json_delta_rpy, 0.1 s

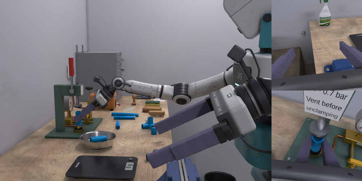R 792 -339 72, 75 16 -64, 21 -98 0, 26. L 407 427 237, 87 -12 -47, -7 -99 11, 128. Camera 409 953 418, 8 -98 -16, -100 -8 0

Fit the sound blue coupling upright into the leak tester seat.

{"right": {"position": {"x": -0.6, "y": -0.1, "z": -4.5}, "grip": 0.00}}
